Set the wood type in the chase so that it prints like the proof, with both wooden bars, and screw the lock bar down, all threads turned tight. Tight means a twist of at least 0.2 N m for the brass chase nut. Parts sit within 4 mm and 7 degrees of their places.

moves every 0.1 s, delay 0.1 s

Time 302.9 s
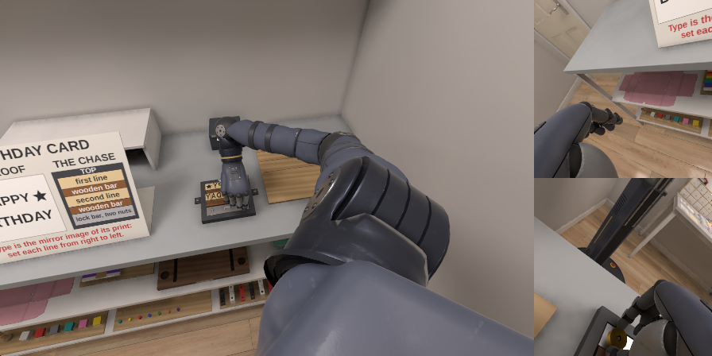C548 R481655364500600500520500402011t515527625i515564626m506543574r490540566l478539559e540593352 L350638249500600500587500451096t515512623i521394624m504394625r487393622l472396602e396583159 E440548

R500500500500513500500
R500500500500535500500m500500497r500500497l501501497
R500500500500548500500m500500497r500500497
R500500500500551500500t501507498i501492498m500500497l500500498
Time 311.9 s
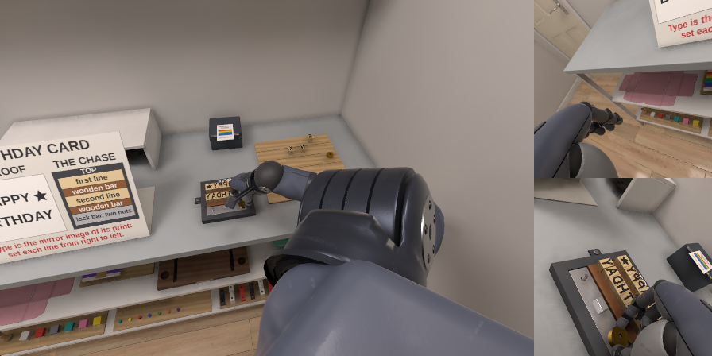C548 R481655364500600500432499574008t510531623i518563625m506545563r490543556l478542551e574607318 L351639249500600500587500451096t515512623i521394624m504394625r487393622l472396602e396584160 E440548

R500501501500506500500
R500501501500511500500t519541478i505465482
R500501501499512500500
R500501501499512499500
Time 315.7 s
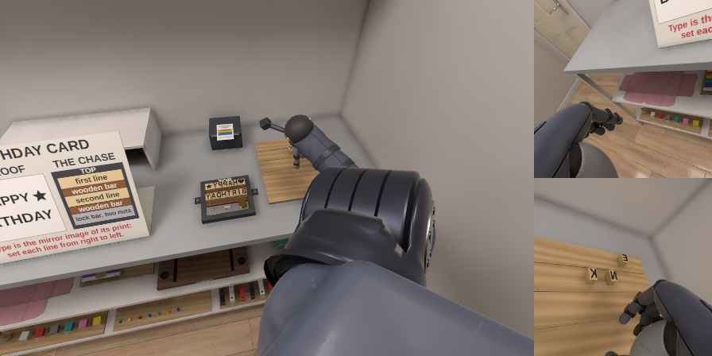C548 R528642399499600500548500588021t515521625i515572625m506543574r490541566l478539559e567613316 L351638249500600500587500451096t515512623i521394624m504394625r487393622l472396602e396583159 E440548

R541503532500527499500e486495522
R539504531500525499500e488492523
R537505528501521499500
R530506523501516499500
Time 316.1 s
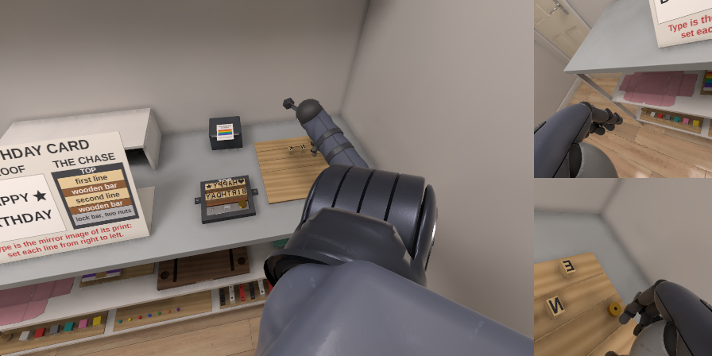C548 R549644415499600499582501558021t515521625i515572625m506543574r490541566l478539559e560610328 L351638249500600500587500451096t515512623i521394624m504394625r487393622l472396602e396583159 E440548

R522506517500511499500
R513506510500507499500
R506506505501503500500
R503504502501501500500
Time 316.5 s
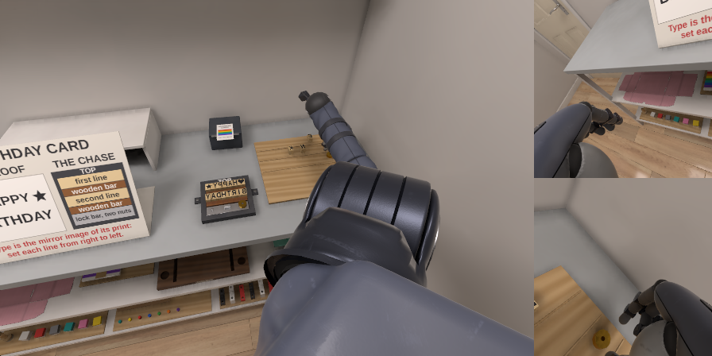C548 R557647421500600499590501544021t515521625i515572625m506543574r490541566l478539559e557608332 L351638249500600500587500451096t515512623i521394624m504394625r487393622l472396602e396583159 E440548

hold
hold
hold
R500508501
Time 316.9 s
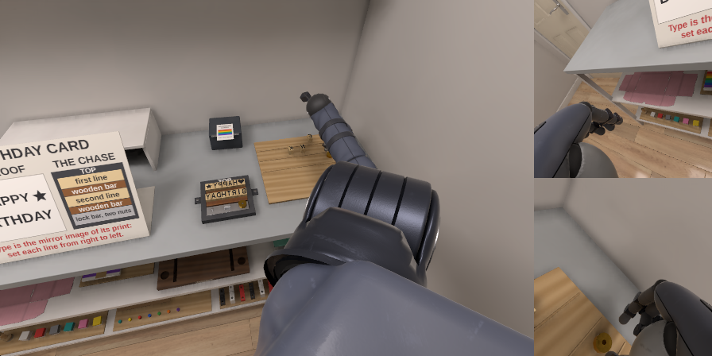C548 R558648421500600500590500544021t515521625i515572625m506543574r490541566l478539559e557608332 L350638249500600500587500451096t515512623i521394624m504394625r487393622l472396602e396583159 E440548

R500517502
R499518501
R499515500
R500512500
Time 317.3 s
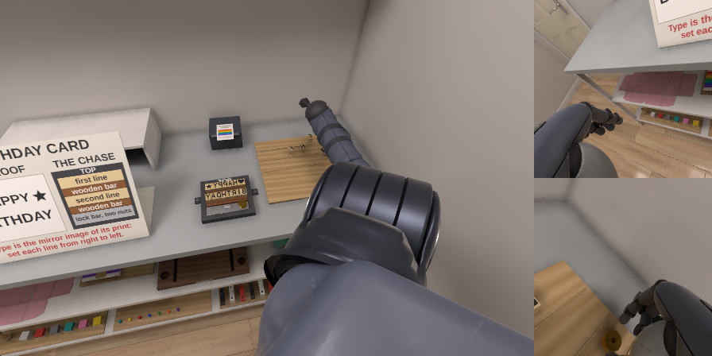C548 R557655422500600500590500544021t515521625i515572625m506543574r490541566l478539559e555610332 L351638249500600500587500451096t515512623i521394624m504394625r487393622l472396602e396583159 E440548

R500508500
R500504500
hold
hold
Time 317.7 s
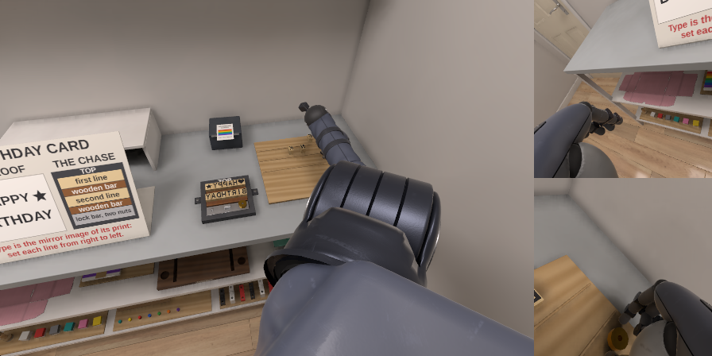C548 R557657422500600500590500544021t515521625i515572625m506543574r490541566l478539559e555610332 L351638249500600500587500451096t515512623i521394624m504394625r487393622l472396602e396583159 E440548

hold
Rt500506500i500496500
hold
Rt500506500i500496500
Rt500505500i500496500
Rt500505500i500496500
